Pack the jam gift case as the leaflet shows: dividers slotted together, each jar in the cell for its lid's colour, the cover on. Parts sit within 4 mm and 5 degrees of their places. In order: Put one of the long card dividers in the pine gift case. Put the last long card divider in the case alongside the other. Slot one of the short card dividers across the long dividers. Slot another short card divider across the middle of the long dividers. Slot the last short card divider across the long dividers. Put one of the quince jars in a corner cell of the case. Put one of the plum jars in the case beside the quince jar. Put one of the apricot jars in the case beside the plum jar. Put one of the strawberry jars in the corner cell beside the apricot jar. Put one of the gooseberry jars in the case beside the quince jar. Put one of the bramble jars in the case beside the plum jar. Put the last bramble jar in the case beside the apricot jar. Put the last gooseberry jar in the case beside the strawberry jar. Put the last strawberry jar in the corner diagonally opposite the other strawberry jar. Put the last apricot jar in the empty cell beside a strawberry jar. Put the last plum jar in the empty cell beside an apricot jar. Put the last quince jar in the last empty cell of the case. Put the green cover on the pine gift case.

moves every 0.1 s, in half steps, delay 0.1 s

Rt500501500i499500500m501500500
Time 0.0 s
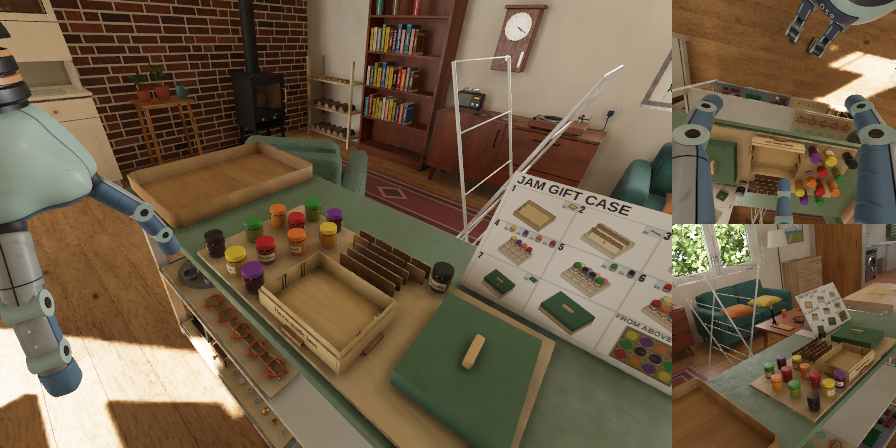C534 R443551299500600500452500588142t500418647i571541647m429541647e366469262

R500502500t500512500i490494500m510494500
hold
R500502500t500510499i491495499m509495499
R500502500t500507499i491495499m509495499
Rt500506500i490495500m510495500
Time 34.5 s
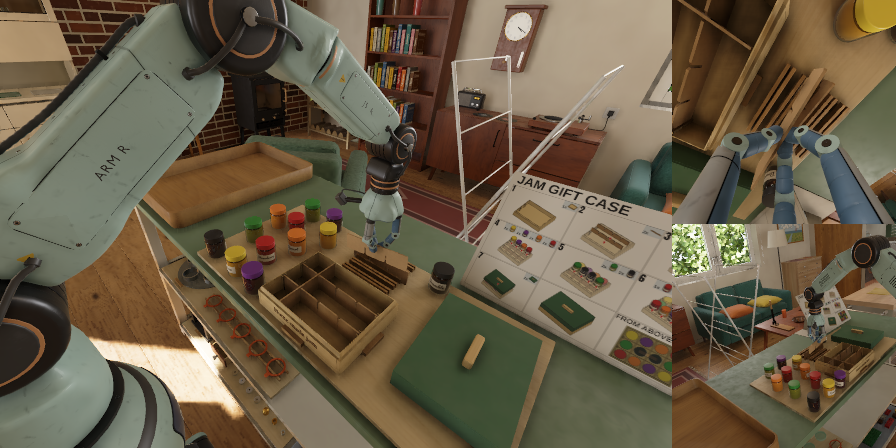C534 R523606395500600500558500581000t500491646i505504646m495504646e466500347

R481478481500462500500
R475486475500462502500
R474494472500462502500
R474500472500462500500
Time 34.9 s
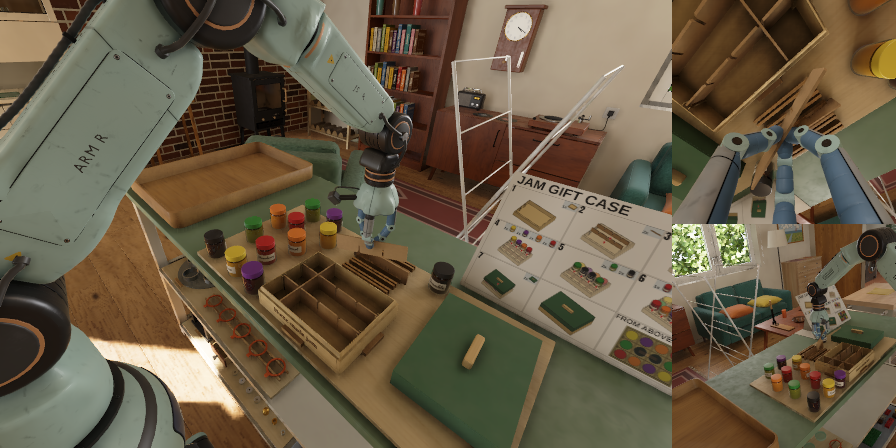C534 R518603390500600500532500595000t500491646i505504646m495504646e462494343

R472502472500460500500
R472502472500460500500
R472504472500462500500
R472504472498462502500
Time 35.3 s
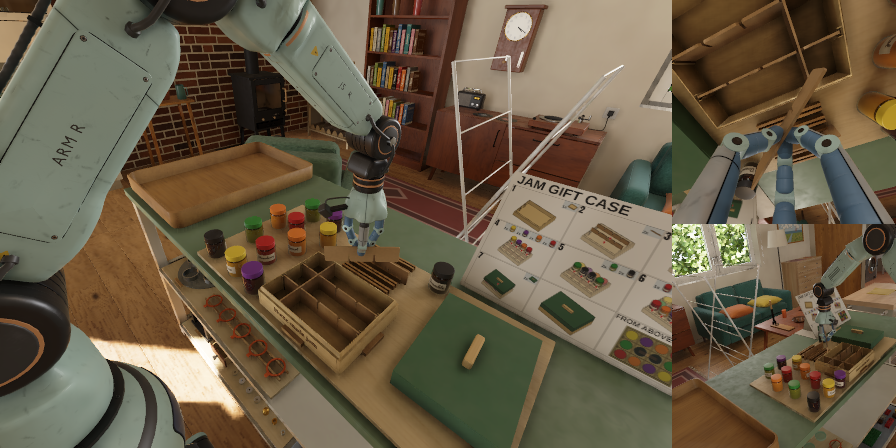C534 R512604384501600501503499600000t500491646i505504646m495504646e457489339

R472502472498462502500
R474502472500462500500
R474504472500462500500
R472504470500462500500
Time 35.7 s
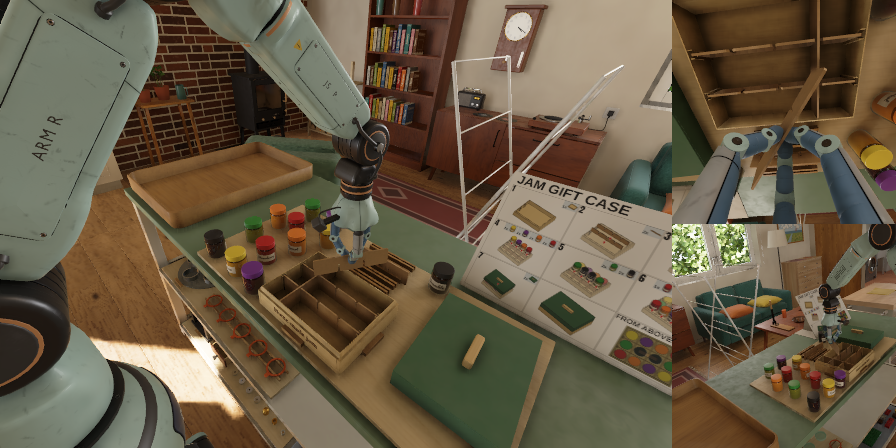C534 R506604378500600500474500596000t500491646i505504646m495504646e454486336

R472502472500462500500
R472504472498460502500
R474504472498460502500
R474504472500462500500
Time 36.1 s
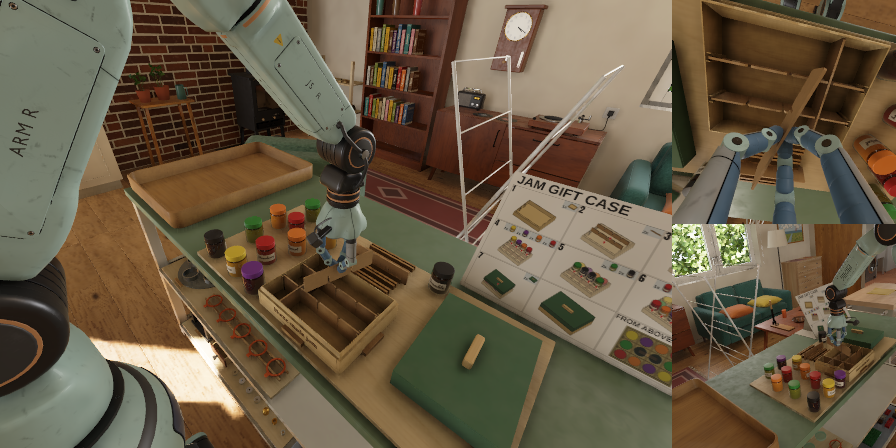C534 R500605372500600500446500584000t500491646i505504646m495504646e450483333

R472502470500462500500
R474502472500464500500
R485502485500478500500
hold
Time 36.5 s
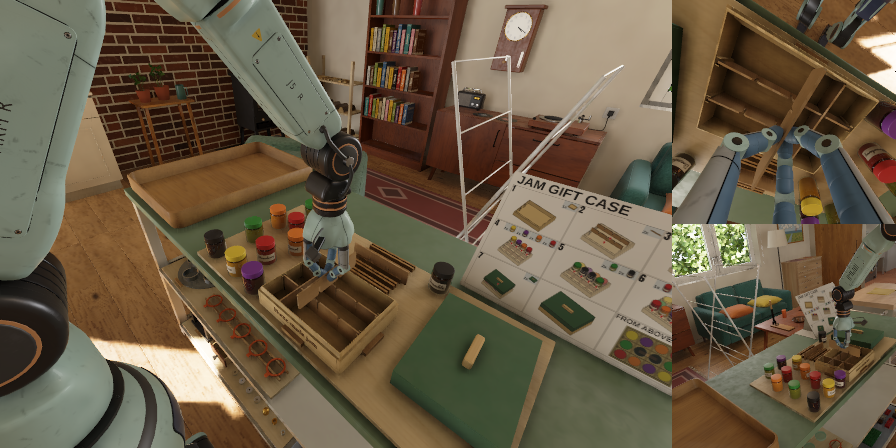C534 R495606366500600500427500569000t500491646i505504646m495504646e447480330

hold
hold
R500508498498502498500
R500516498496506498500
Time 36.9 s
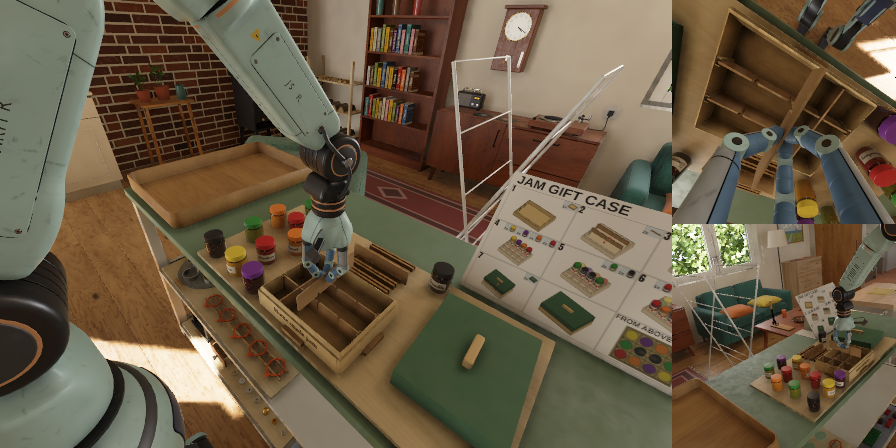C534 R495607366501600499428501569000t500491646i505504646m495504646e447480330

R500518498
R500514500
R500510498
R498510498498500500500
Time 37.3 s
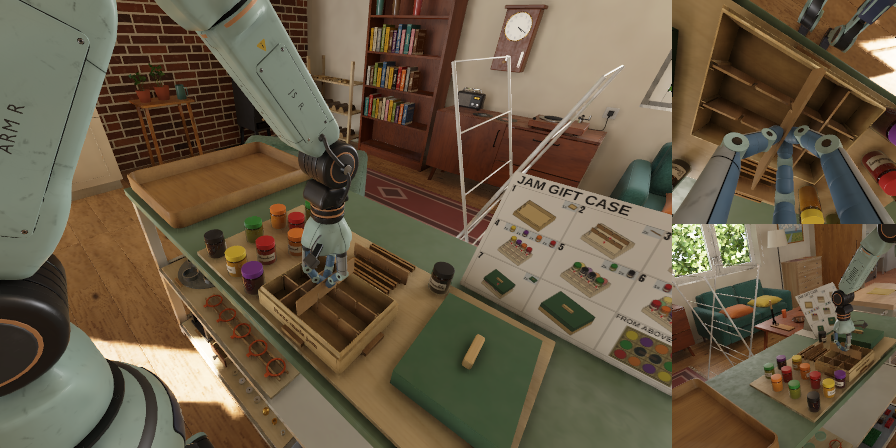C534 R495610366501600498429502571000t500491646i505504646m495504646e449482332

R500514500494500504500
R504516504492500508500
R504512502
R502504500498500502500
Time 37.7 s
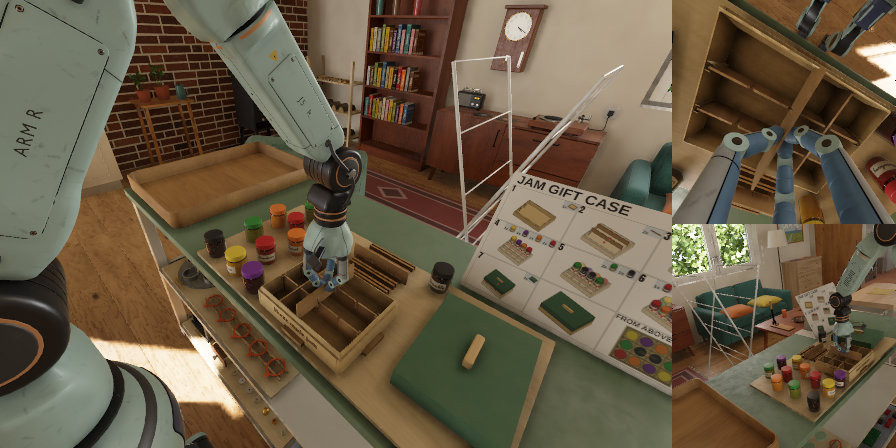C534 R495613366498600494429503570000t500491646i505504646m495504646e452484335

hold
hold
R500504502
R498510502
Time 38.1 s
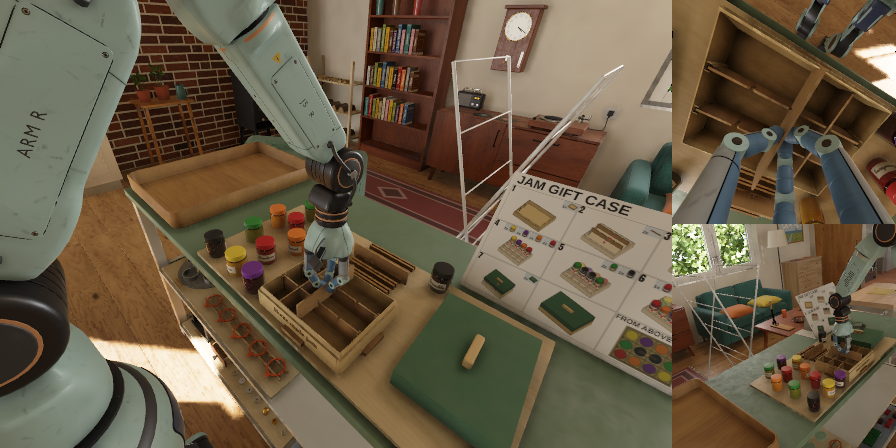C534 R495613366498600493429503570000t500491646i505504646m495504646e452485335

R498522502
R500534500
R500534500
R500528500
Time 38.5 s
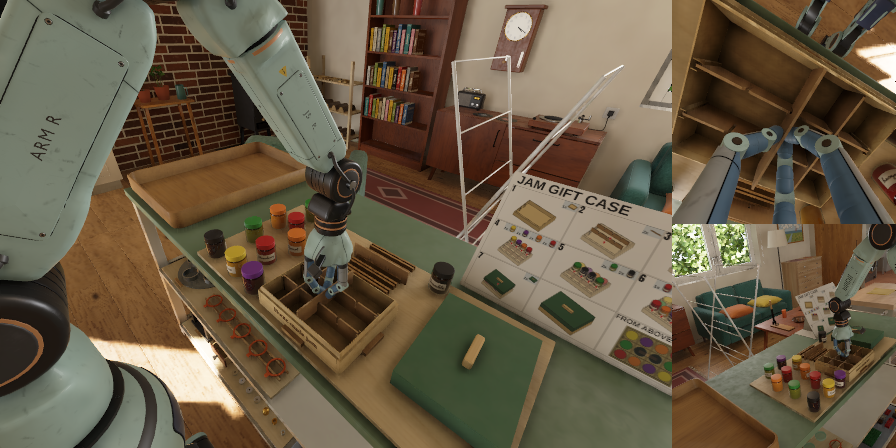C534 R495619366497600493429503570000t500491646i505504646m495504646e455487338

R500516500
hold
hold
Rt500513493i485491490m514491490
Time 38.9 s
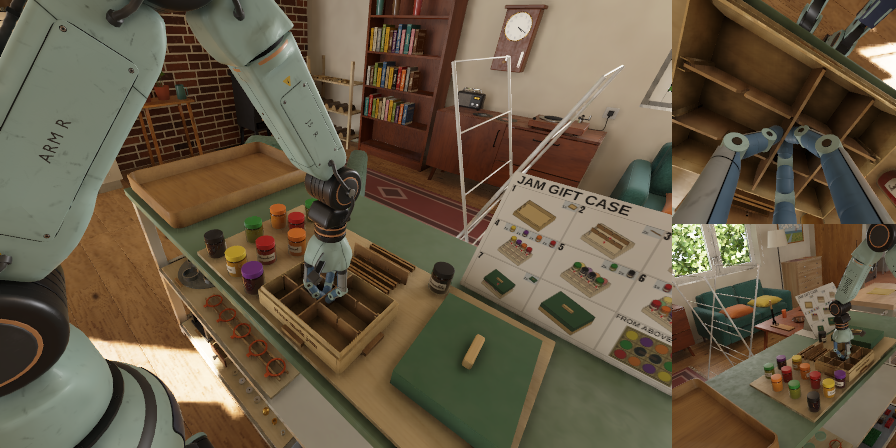C534 R495621366498600494429503570000t500491646i505504646m495504646e456488338

R500500500t500499500i499500500m501500500
Rt500498500i502501500m498501500
Rt500496500i503502500m497502500
Rt500492499i508504499m491504499
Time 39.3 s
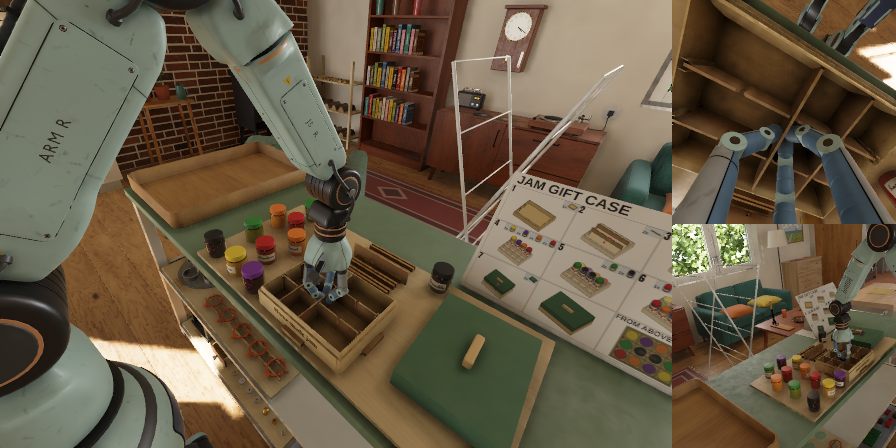C534 R495621366498600494429503570002t500488647i507505647m495505646e456488338

R500498502t500492499i510505499m488505500
R500480502500502500500t500496500i511505501m486505502
R504462504500506500500i511505502m485505504
R511462511500518500500i504502501m493502502
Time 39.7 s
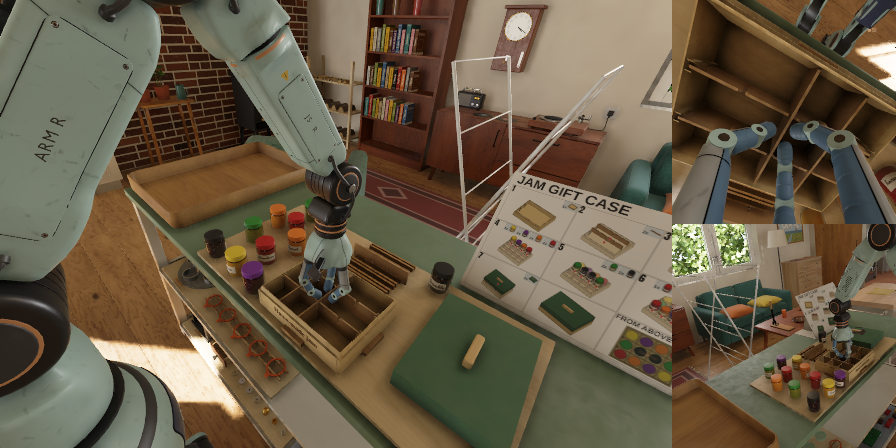C534 R495617367497600494430503571020t500481646i516509646m485509645e455487337

R519476519500530500500i499500501m500500501
R527488526500536498500i497498500m503499500
R528496530500536498500
R528500530500536498500m502499500
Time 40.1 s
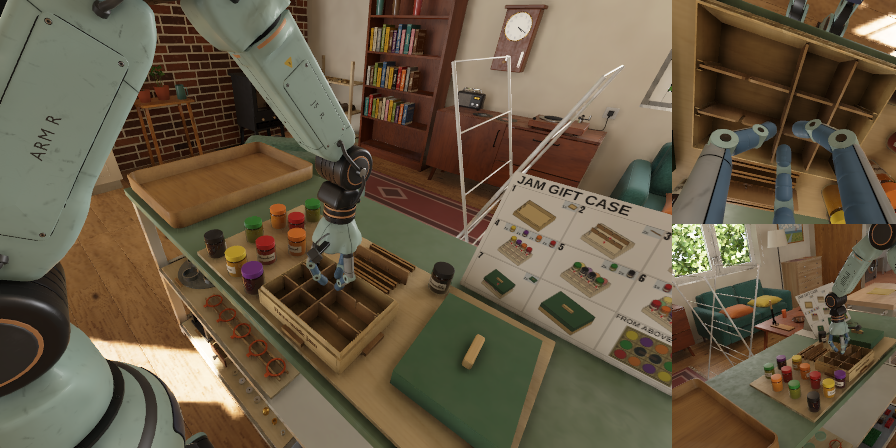C534 R499613371497600495448503585022t500482647i517510647m483510647e455486337

R528502530502536498500
R528502530502536498500
R528504528500536498500
R528504530500536498500
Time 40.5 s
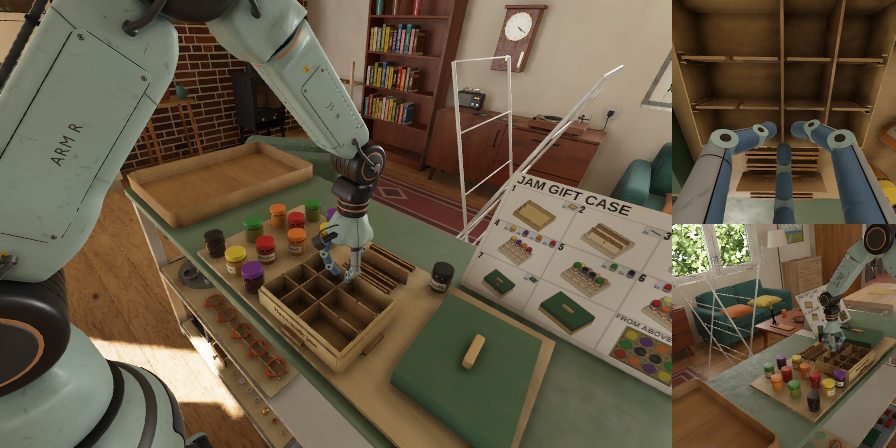C534 R506613378497600496476503597021t500482647i516509646m484509647e459491341

R528504530502536496500
R528504528502536496500
R528502528500536498500
R526504530500534498500
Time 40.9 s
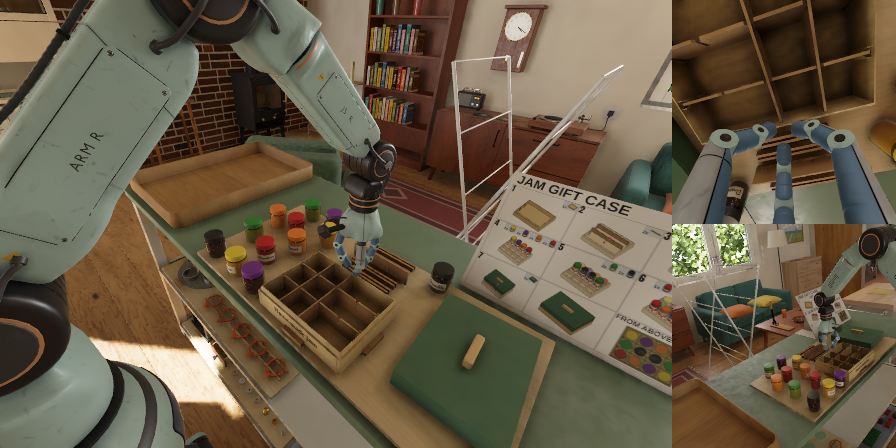C534 R512614384497600497500503600021t500482647i516509646m484509647e462494343

R528504530502536498500
R528504530502536498500
R528502530502536498500
R528504530500536498500
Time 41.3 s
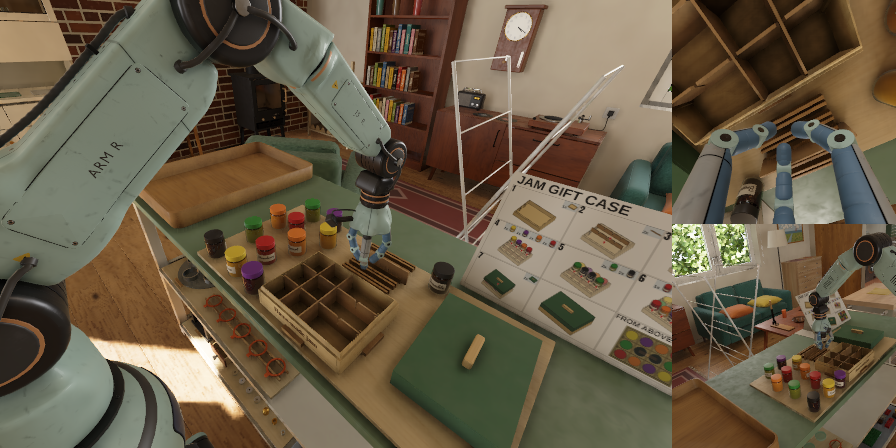C534 R518615391498600499528502596021t500482647i516509646m484509647e465499346

R528504528500536496500
R528504530502536496500
R526502530502536498500
R528502528500536498500
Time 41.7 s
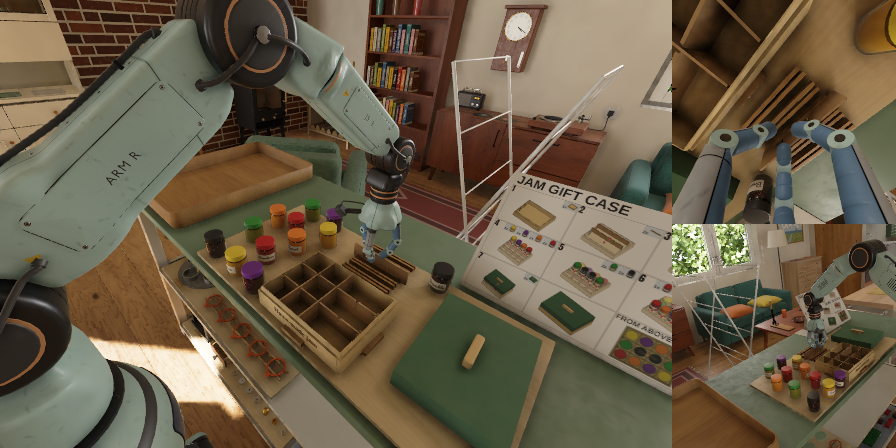C534 R525615398499600500556501583021t500482647i516509646m484509647e470506350

R527504526500534498500
R515502517502520498500
R504500506
R500500500
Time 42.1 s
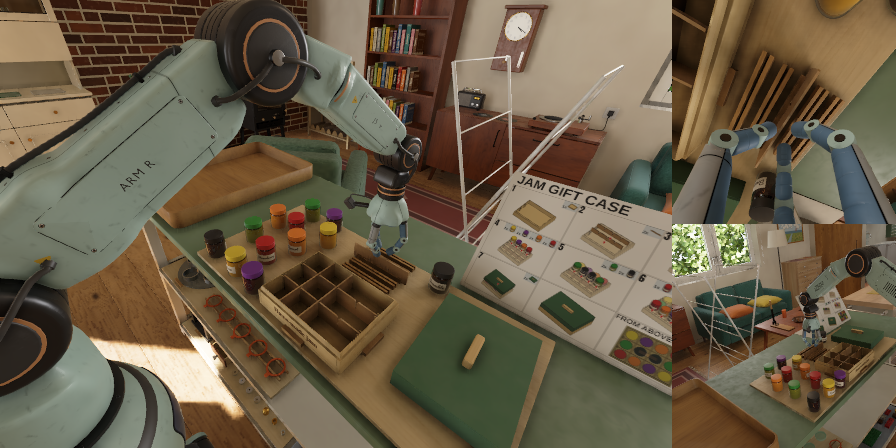C534 R528616402500600500569500573021t500482647i516509646m484509647e471510352

hold
R500504500
R500516498
R500530498
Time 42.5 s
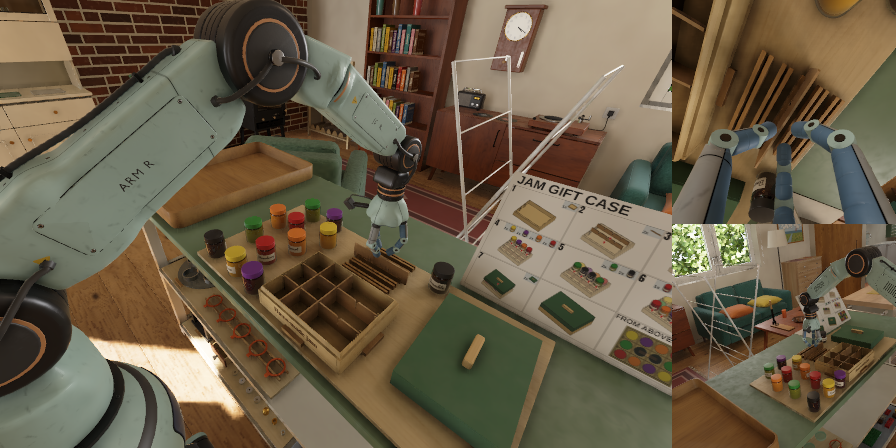C534 R528617402500600500568500573021t500482647i516509646m484509647e472510352

R500532498
R500524500
R500512500
hold
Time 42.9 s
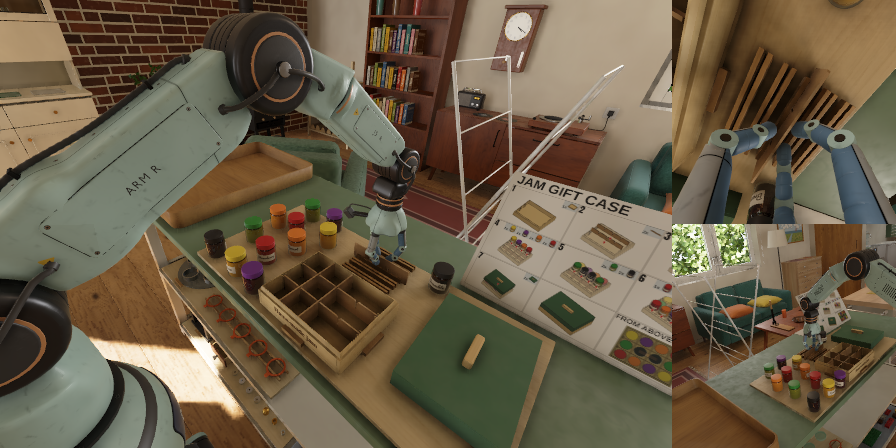C534 R528622401500600500568500573021t500482647i516509646m484509647e473513353

hold
Rt500505500i496498500m505497500
R500502500
Rt500505500i496498500m505497500
Rt500505500i496498500m505497500
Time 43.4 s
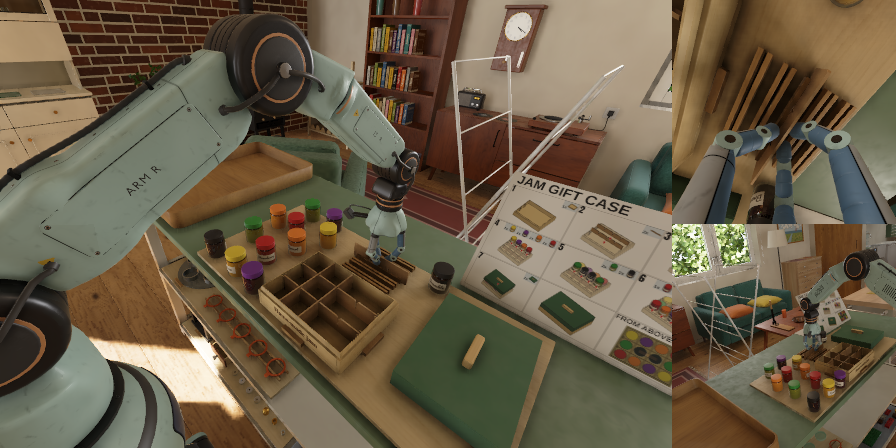C534 R528623401500600500568500573013t500486647i513507647m488507647e473513353

Rt500505500i496498500m505497500
Rt500505500i496498500m505497499
Rt500500499i495497500m501499499
R500496500t500499499
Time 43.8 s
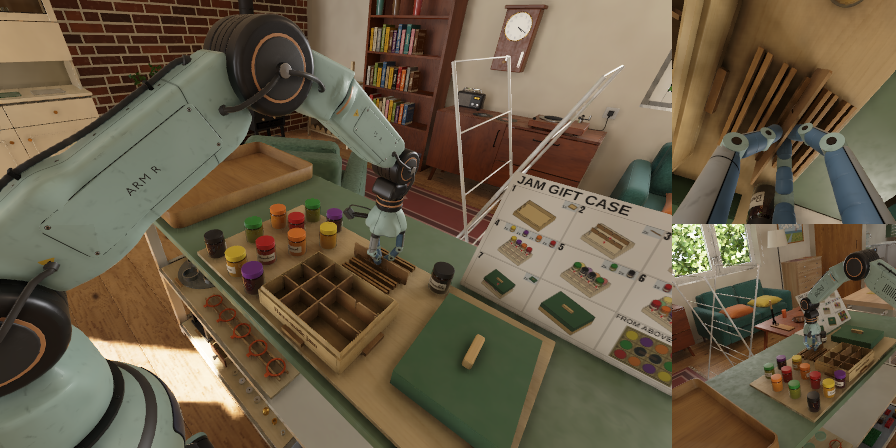C534 R528622401500600500568500573005t500489647i509506647m491506648e473513353

R500478500i494496499
R500454500500498500500t500507497i493496495m508495496
R500434500500494500500t500517492i483490487m519489488
R500428498498488500500t500524486i475485477m528484478
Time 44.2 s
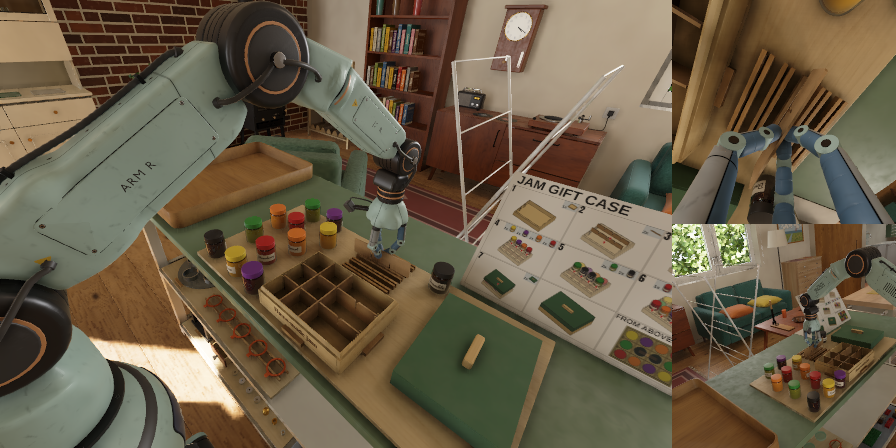C534 R528616401500600500567500574001t500489646i506504647m493504646e472510352

R496440492498476500500t500525485i473484476m528483476
R491460483500468500500
R488476473500466502500t500523485
R482486467500464502500
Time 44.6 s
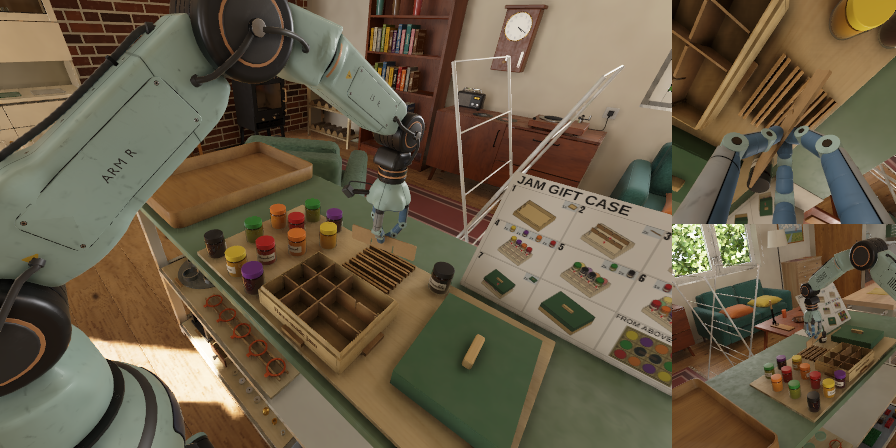C534 R527604399501600500552500585000t500491646i505504646m494504646e468503349

R480494463500464500500
R480498461500464500500
R480502461500464500500
R480502461498464500500
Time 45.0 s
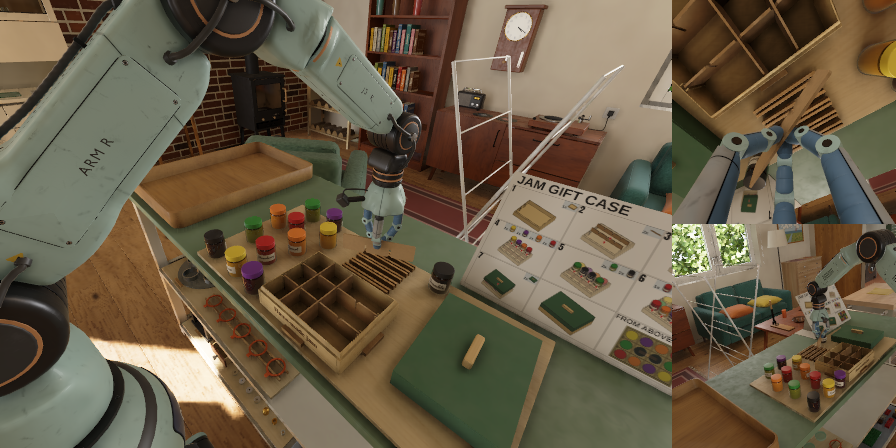C534 R522603389501600501523499597000t500491646i505504646m494504646e464495343

R480502461498464500500
R478504463500464502500
R478504463500464502500
R480504461500464500500
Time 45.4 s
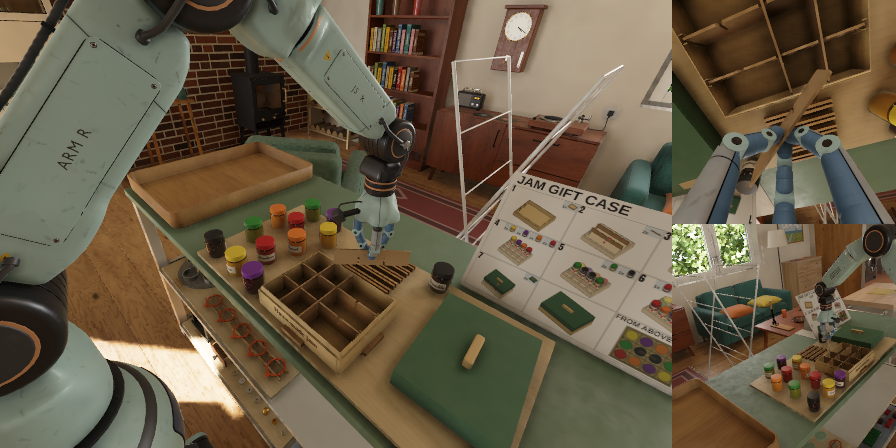C534 R518604381500600500496500600000t500491646i505504646m494504646e461491339

R480502461500464500500
R480502461498464500500
R480502463498466500500
R480504463500466500500
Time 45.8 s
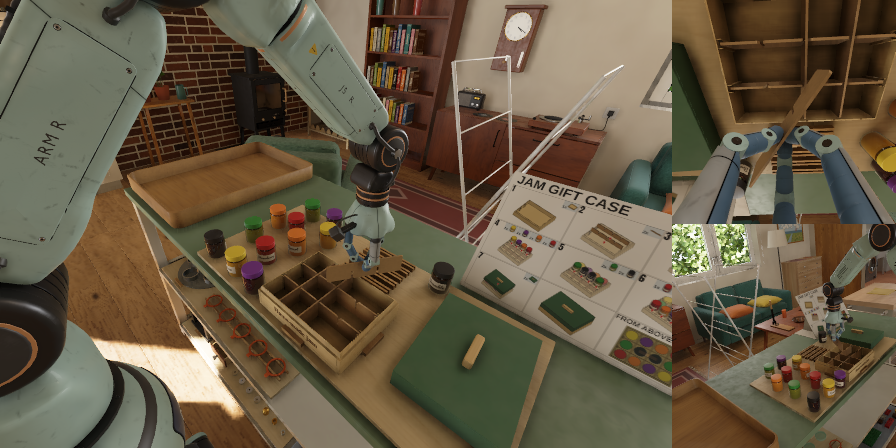C534 R513605372501600500469500595000t500491646i505504646m494504646e457487334

R480504461500464502500
R478504461500464502500
R480502463500464500500
R480504461498464500500
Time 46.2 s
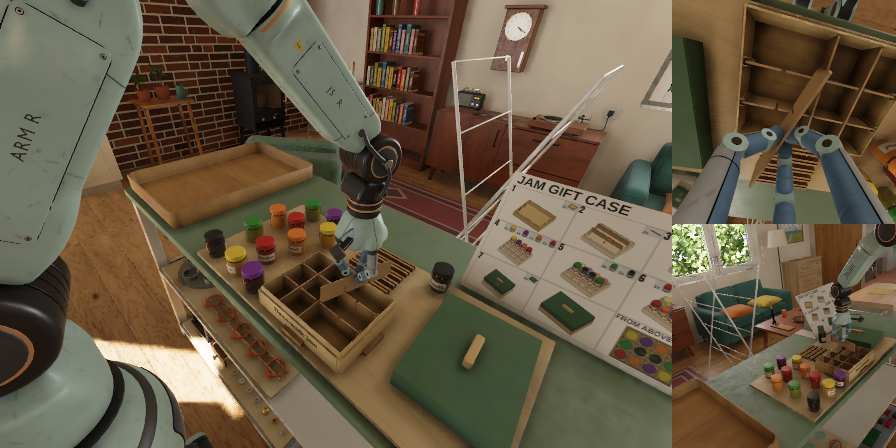C534 R509605365500600501447500585000t500491646i505504646m494504646e455485331

R480504461498464500500
R480504465500466500500
R487500479500480500500
R496500494
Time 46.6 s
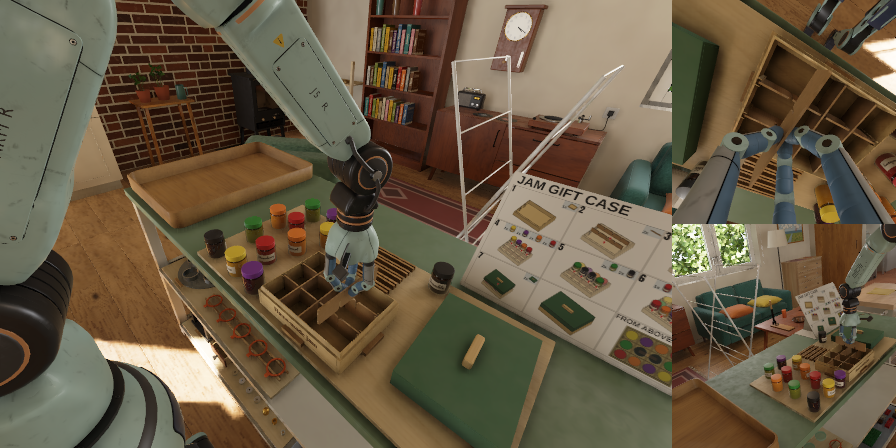C534 R505606357501600500427500568000t500491646i505504646m494504646e452481327

R500500500
hold
R500502500
R500508498502498496500
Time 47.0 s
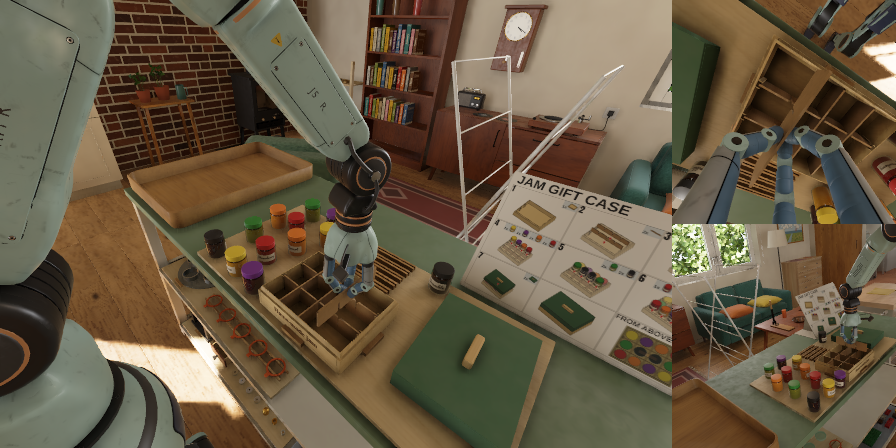C534 R505606357500600500427500568000t500491646i505504646m494504646e452481327

R500516498502498492500
R500518498
R500516500
R498512498
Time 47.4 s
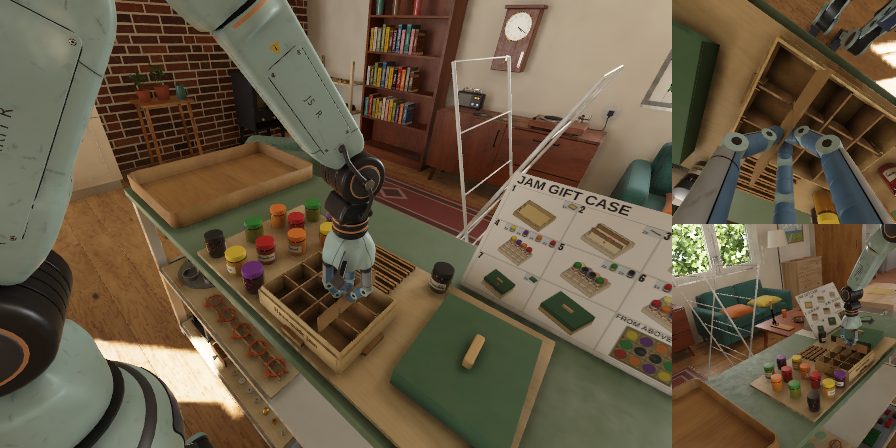C534 R505609356504600501426502568000t500491646i505504646m494504646e452482328

R498510498
R500512500496500506500
R502516504491500510500
R504512504494500506500
